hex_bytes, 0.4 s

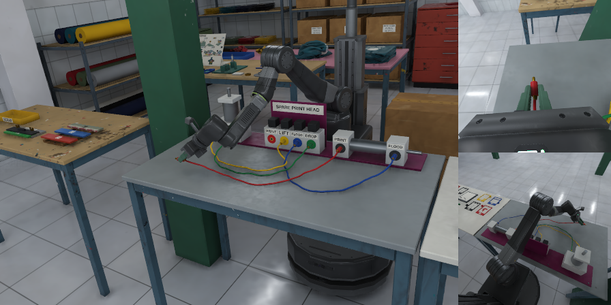R -250 613 1402, -66 65 38, 51 0 86, 14. Base. Camera 684, -4 40 92, 99 11 0

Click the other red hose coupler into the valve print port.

7389C860451F7F3A5DFFF800800800
